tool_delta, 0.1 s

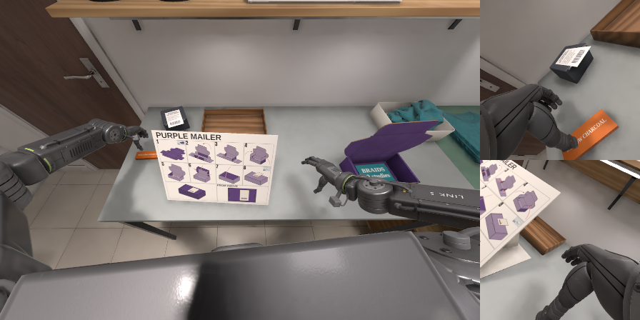R 252 519 260, -24 95 20, -26 -26 93, 81, tips 13 -15 100, 18 93 101, 4 94 103, -11 95 100, -24 92 83. L -440 572 461, 0 100 0, 5 0 -100, 60, tips 12 -3 105, 17 -75 105, 3 -76 105, -10 -76 102, -23 -78 91. Base. Head -6 57. Camera 661, 0 84 54, 100 0 0

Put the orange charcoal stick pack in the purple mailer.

R500500500t500500500i500500500m500500500r500499500l501500501 L499512543500500498499t500500500i500500500m500500500r500500500l500500500 B500500500
